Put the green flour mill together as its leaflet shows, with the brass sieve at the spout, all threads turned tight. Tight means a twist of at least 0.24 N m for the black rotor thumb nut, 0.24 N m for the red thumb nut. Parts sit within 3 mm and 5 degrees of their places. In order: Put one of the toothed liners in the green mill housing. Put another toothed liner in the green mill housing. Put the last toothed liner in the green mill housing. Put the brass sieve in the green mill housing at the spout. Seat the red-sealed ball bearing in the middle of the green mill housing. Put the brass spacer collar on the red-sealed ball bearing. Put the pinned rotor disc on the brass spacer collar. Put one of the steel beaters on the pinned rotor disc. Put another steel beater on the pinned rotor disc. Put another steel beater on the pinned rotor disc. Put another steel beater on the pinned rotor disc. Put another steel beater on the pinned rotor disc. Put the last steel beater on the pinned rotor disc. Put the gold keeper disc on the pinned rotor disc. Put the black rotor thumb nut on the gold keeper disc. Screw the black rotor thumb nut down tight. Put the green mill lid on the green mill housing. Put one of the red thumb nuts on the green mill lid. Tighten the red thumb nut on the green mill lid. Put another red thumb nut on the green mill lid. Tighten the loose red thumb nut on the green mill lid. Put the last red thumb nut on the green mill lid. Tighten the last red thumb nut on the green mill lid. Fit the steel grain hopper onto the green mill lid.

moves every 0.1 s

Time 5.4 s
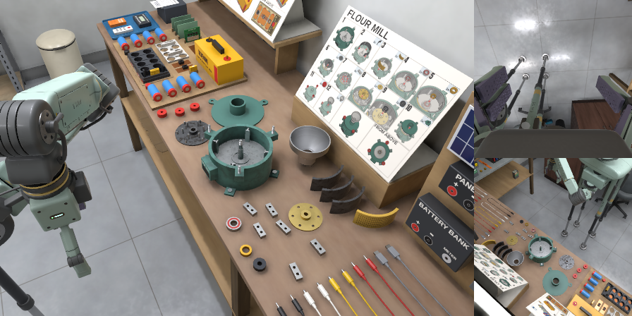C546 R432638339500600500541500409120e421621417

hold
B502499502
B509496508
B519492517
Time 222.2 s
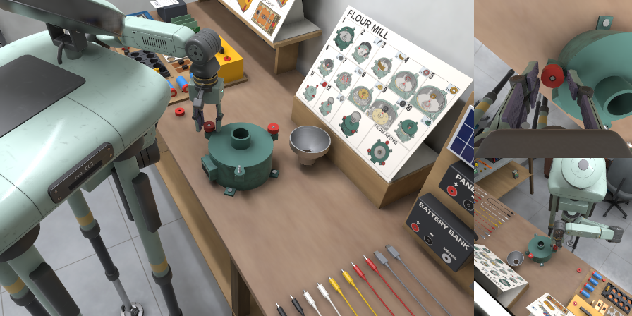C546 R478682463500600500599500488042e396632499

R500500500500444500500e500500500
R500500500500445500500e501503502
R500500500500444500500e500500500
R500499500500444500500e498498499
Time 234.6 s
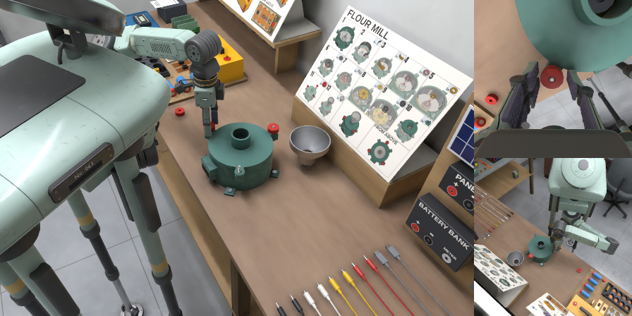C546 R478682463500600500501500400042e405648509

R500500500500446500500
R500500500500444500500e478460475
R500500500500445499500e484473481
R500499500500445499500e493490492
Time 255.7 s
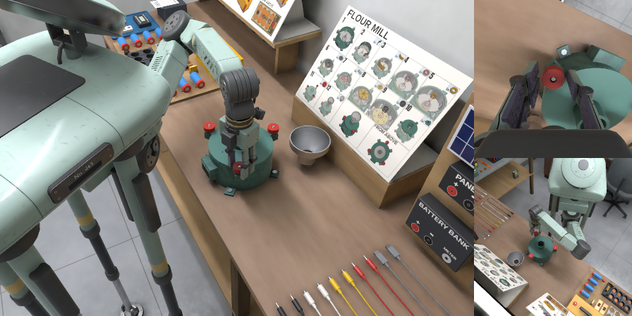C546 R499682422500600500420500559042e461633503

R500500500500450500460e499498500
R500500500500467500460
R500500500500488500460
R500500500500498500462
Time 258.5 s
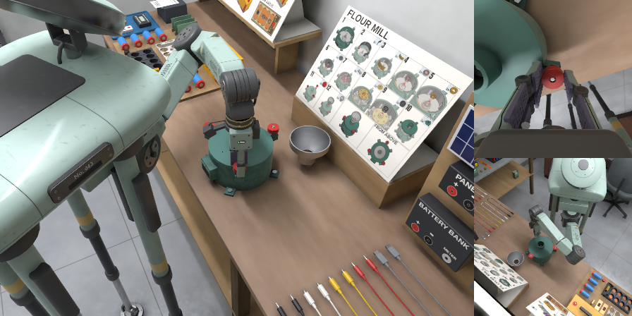C546 R500682422500600500498500400032e468643504

R499500499500562500500e502503500
R500500500500561501500e504505500
R500500500500557500500e511515499
R500500500500536500500
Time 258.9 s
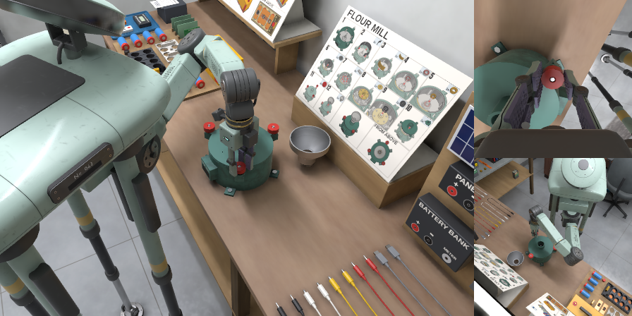C546 R499682422500600500424500435032e470646504

R500500500500513500500
hold
hold
R500500500500499500510
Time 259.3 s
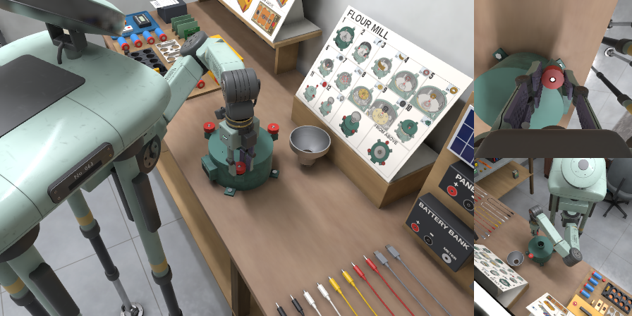C546 R499682422500600500421500439032e472648504

hold
hold
hold
R500500500500497500500
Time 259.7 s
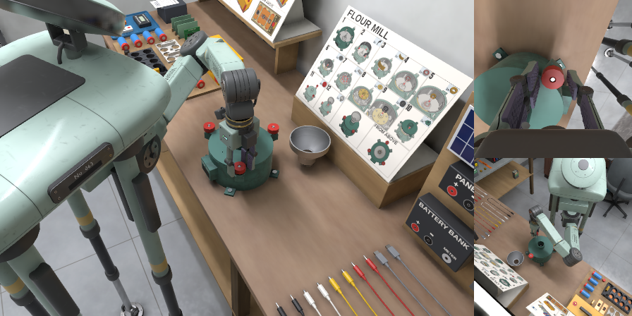C546 R499682422500600500421500438042e472648504

R500500500500477500500
R500500500500456500500e479471500
R500499500500446500500
R500500500500444500500
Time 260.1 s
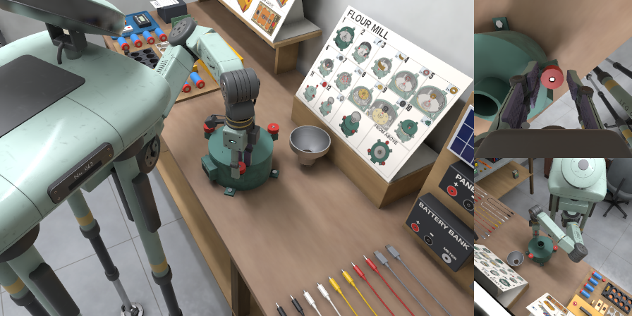C546 R499682422500600500463500407042e465638504

R500500500500444500500e482477497
R500500500499445500500e494494499
R500500500499444500500e498500501
R500500500500444500500e502503501
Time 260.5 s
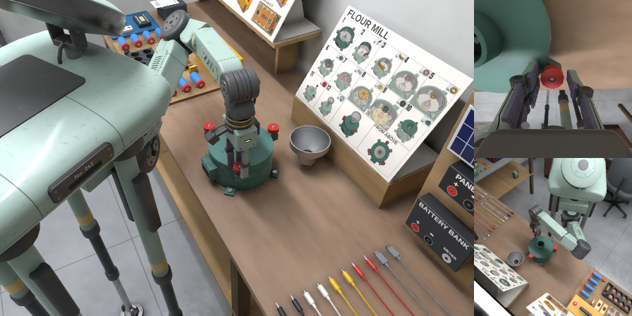C546 R499682422500600500553500415042e460632503

R500500500500443500500e500500500
R500500500500444500500e501501500
R500500500500444500500e500500500
R500500500500443500500e500500500
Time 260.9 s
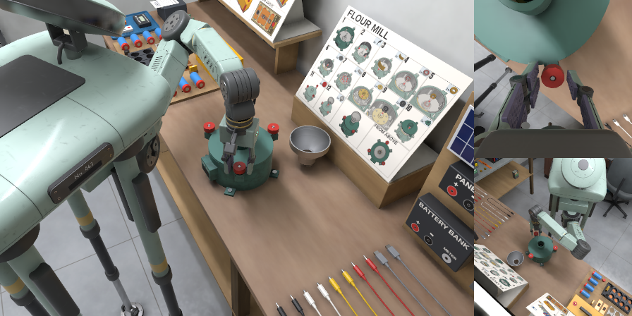C546 R499682422500600500598500482042e461633503

R500500500500443500500e501502501
R500500500500444500500e501502501
R500500500500445500500e501502501
R500500500500444500500e499499500
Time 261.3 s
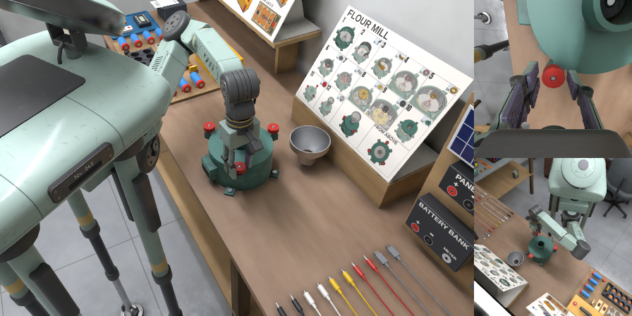C546 R499682422500600500580500560042e461633503

R500500500500445500500e497497500
R500500500500443500500e498498500
R500500500500443500500e501502501
R500500500500444500500e501501500
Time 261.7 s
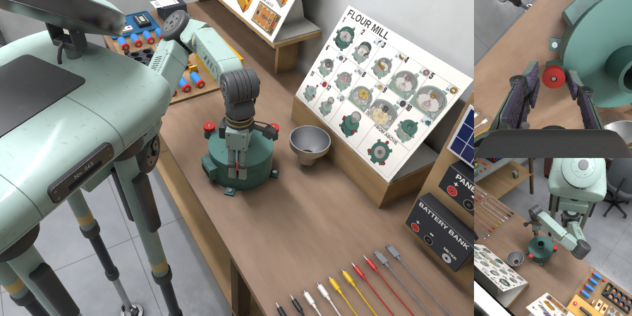C546 R499682422500600500509500600042e460633503

R500500500500445500500e501501500
R500500500500444500500e499499500
R500500500500444500500e500500500
R500500500500444500500e500500500
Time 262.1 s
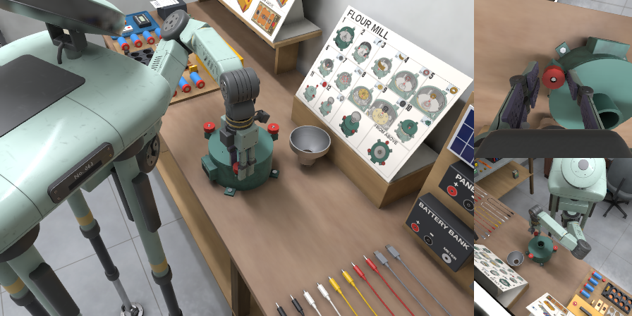C546 R499682422500600500432500574042e460632503

R500500500500444500500e500500500
R500500500500448500460e493491498
R500500500500467500460
R500500500500488500460
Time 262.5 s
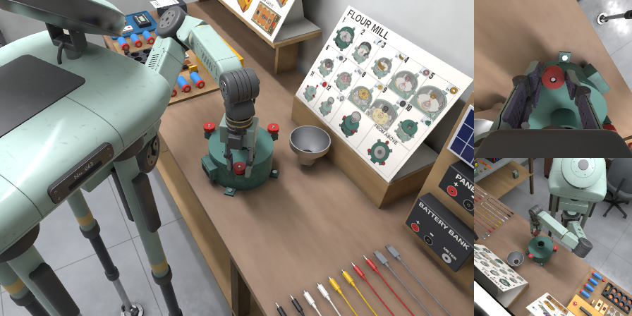C546 R499682422500600500403500523034e458630502

R500500500500498500463
hold
hold
R500500500500504500500
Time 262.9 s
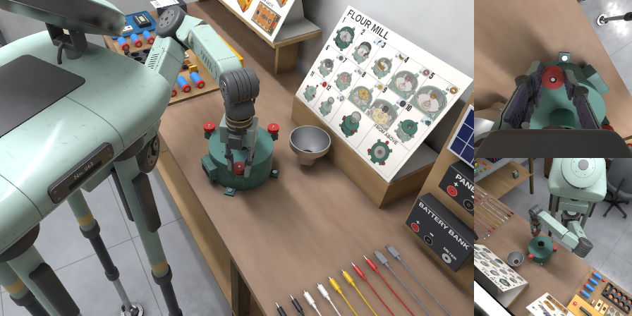C546 R499682422500600500403500523032e458629502

R500500500500525500500
R500500500500548500500e525533506
R501500500500558500500
R501500500500560500500e520527502
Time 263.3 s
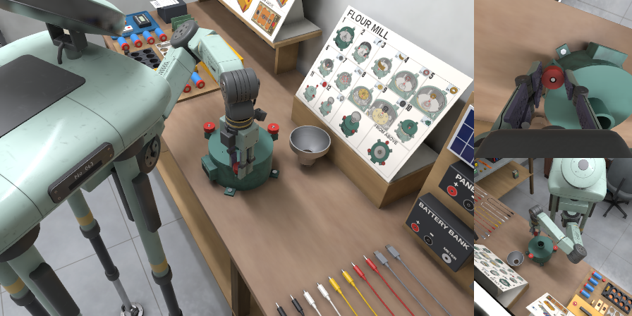C546 R499682422500600500439500579032e466640504

R501500500500560500500e507509500
R501500500500560500500e502501499
R501500499500560500500e501500500
R501500499500561500500e502501500
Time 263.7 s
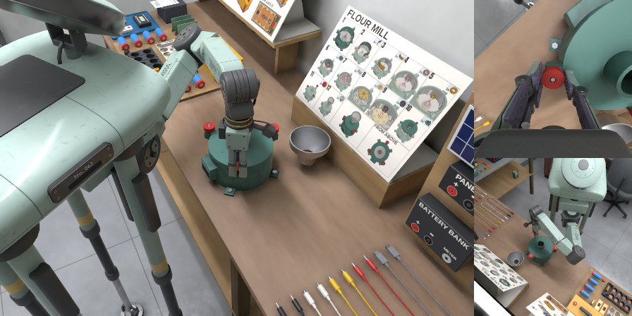C546 R499682422500600500524500597032e468643504

R501500499500560500500e502501500
R501500499500560500500e501500499
R501500499500562500500e500499499
R501500498500560500500e501498499
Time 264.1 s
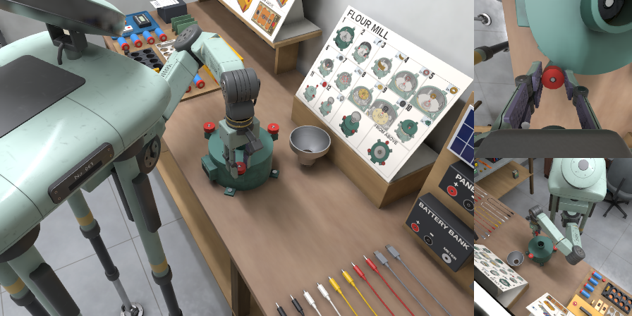C546 R499682423500600500591500542032e468644504

R501500498500560500500e500497500
R500500498500560500500e499498501
R500500498499561500500e500500500
R500500498499560500500e501502500
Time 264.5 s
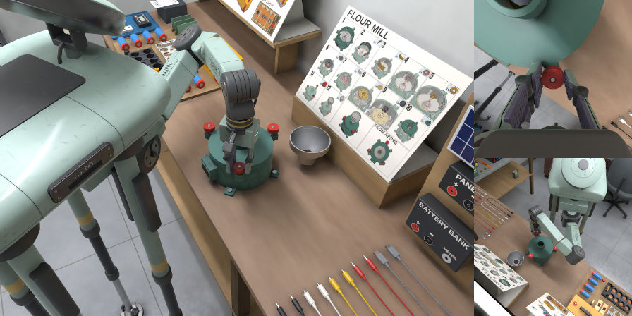C546 R500682423500600501589500455032e468643504

R500500498500559500500e502502500
R500500498500560500500e501501500
R499500498499561500500e499500500
R499500499500561500500e498497500
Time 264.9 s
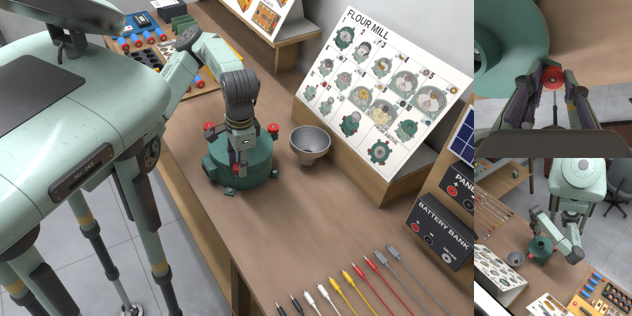C546 R500682422500600500521500402032e468644504

R499500499500561500500e497496500
R499500499500560500500e497496500
R499500499500561501500e507509500
R499500499500556500500
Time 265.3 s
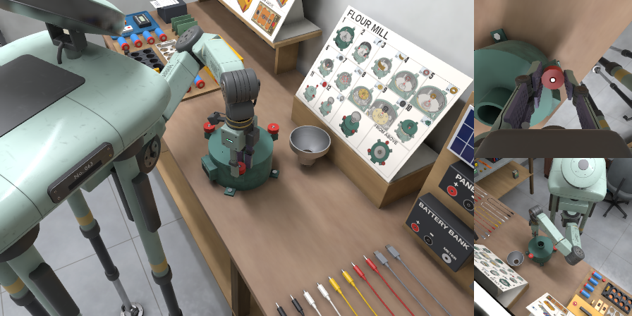C546 R500682422500600500437500422032e469645504

R499500500500536500500
hold
R500500500500502500500
hold
R500500500500500500510
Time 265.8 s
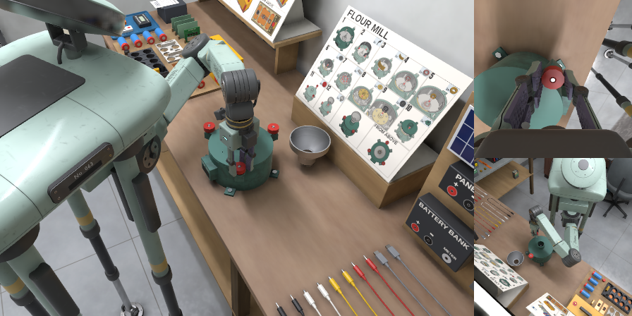C546 R500682422500600500422500437032e473650504

hold
hold
hold
R500500500500496500500
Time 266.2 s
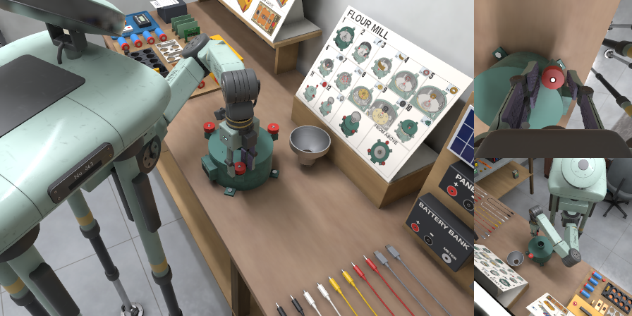C546 R500682422500600500422500437042e473650504

R500500500500477500500
R500500500500457500500e478469501
R499499500500447500500
R500499500500445500500
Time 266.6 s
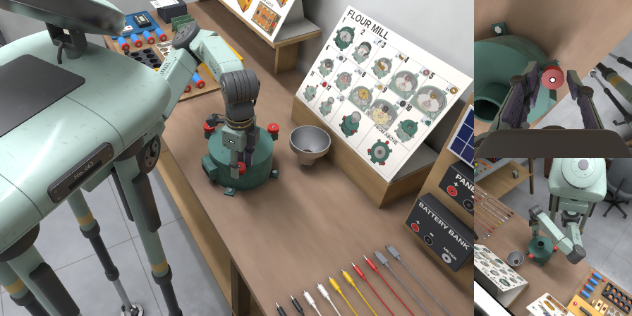C546 R499682422500600501465501407042e466640504

R500500500499444500500e479474497
R500500500499444500500e492491499
R500500500499445500500e498499500
R501500500500444500500e499498499
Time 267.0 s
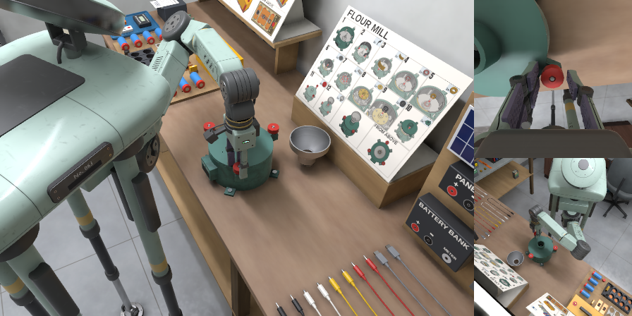C546 R499682422500600500544500410042e461633503

R500500500500444500500e498498499
R500500500500445500500e501502501
R500500500500445500500e501502501
R500500500500444500500e502503501
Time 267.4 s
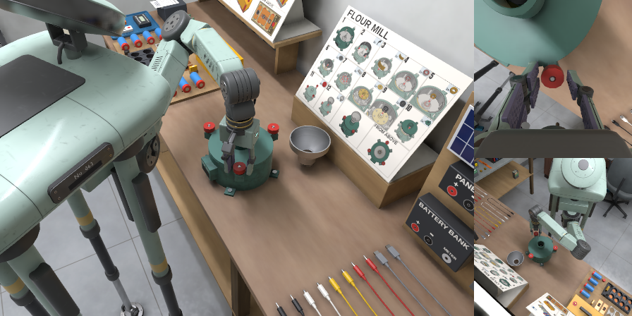C546 R500682422500600500596500473042e461633503

R500500500500445500500e500500500
R500500500500445500500e497497501
R500500500500445500500e498498500
R500500500500444500500e501502501
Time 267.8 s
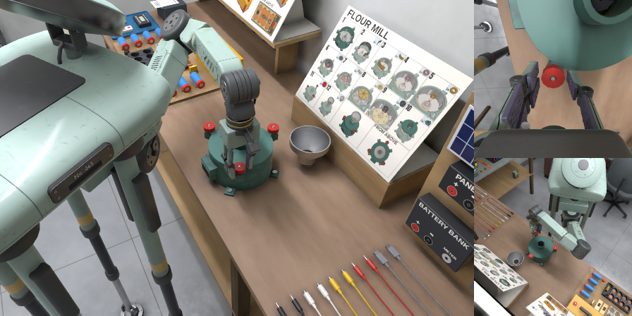C546 R499682422500600500586500552042e460632503

R500500500500445500500e501502501
R500500500500445500500e501503502
R500500500500445500500e499499500
R500500500500444500500e497496499
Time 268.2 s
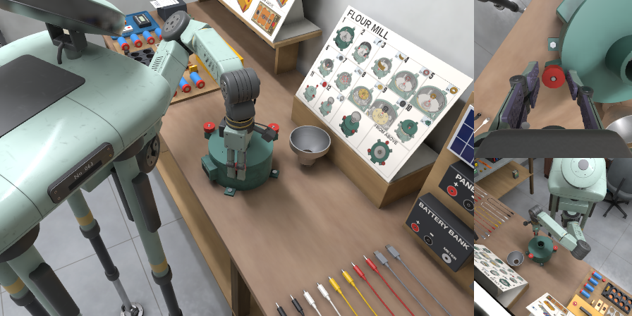C546 R500682422500600500520500598042e460633503

R500500500500444500500e498498499
R500500500500444500500e502503501
R500500500500446500500e502502500
R500500500500444500500e502502500
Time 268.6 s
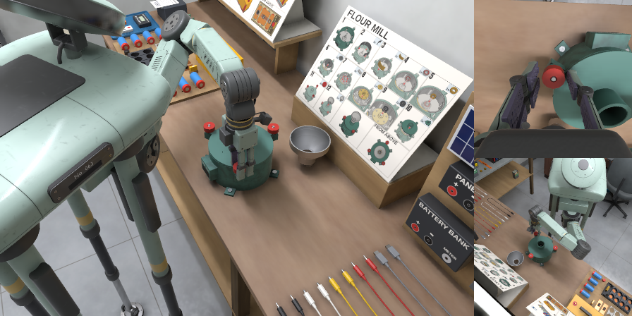C546 R500682422500600500442500582042e460633503

R500500500500444500500e499499500
R500500500500449500460e499498499
R500500500500468500460
R500500500500488500460
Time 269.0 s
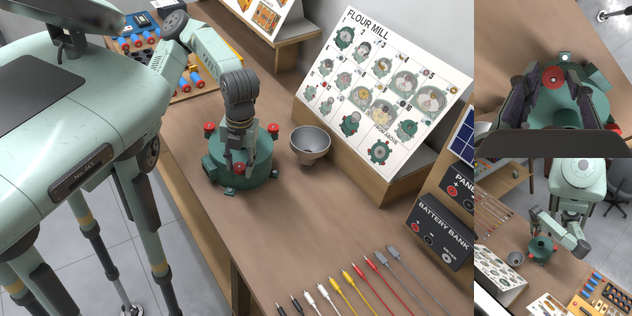C546 R500682422500600500403500526038e460632503

R500500500500498500462
hold
hold
R500500500500504500500e504505501
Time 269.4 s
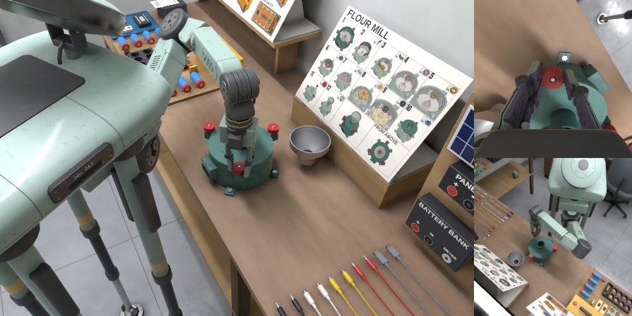C546 R499682422500600500403500524032e459631502

R500500500500525500500e515520504
R500500500500548500500
R501500500500559500500e523530503
R501500500500560500500e513517501
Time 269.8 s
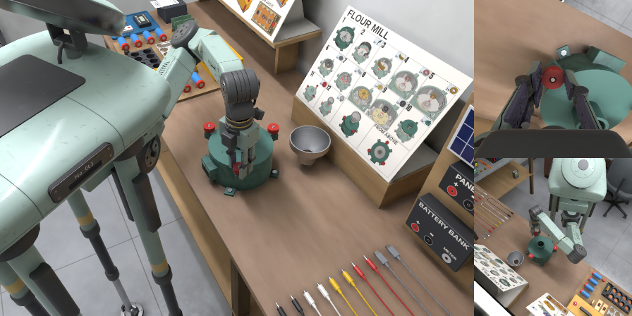C546 R499682422500600500424500565032e467642504

R501500499500561500500e506507500
R501500499500561500500e501501500
R501500499500561500500e499499501
R501500499500560500500e499498500
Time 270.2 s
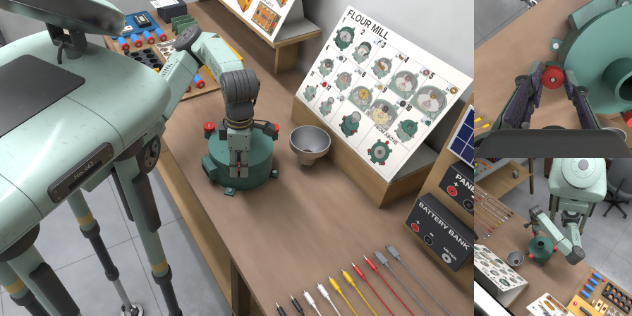C546 R499682422500600500515500599032e468643504

R501500499500561500500e499498500
R501500499500560500500e499498500
R501500499500560500500e500499500
R501500498500561500500e501500501
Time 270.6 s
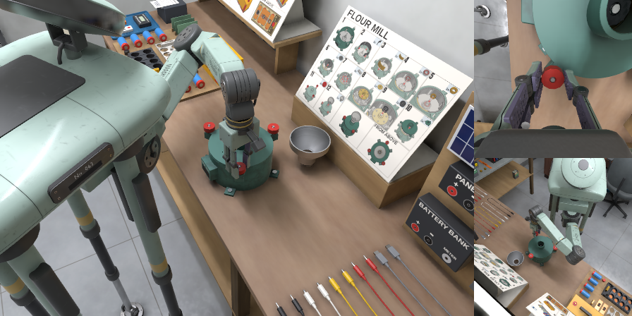C546 R499682422500600500586500550032e468643504

R500500498500561500500e502501500
R500500498499561500500e501501500
R500500498499561500500e500500500
R500500498499561500500e499499500
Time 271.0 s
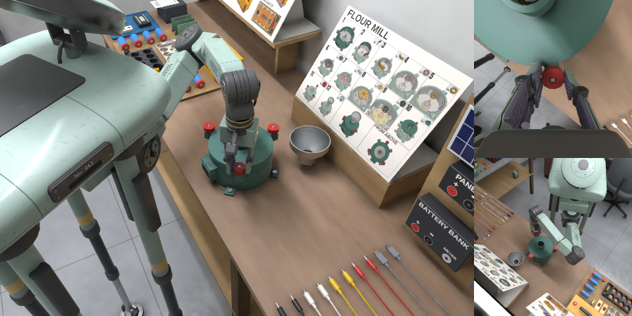C546 R500682422500600501593500464032e468644504

R500500498500560500500e499499500
R500500499500561500500e499499500
R500500499500560500500e500500500
R500500499500561500500e501500499
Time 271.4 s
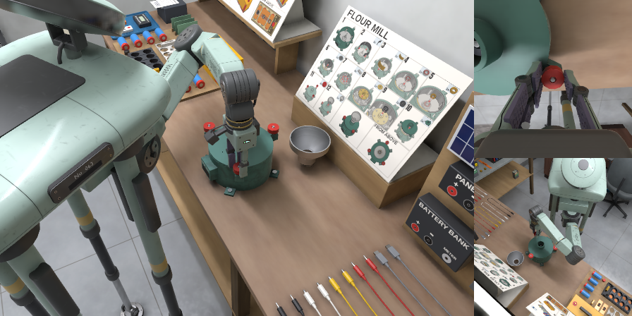C546 R500682422500600500530500404032e468644504

R500500499500560501500e501500500
R499500499500560501500e502502500
R499500499500559500500e502503500
R500500499500556500500e507509500
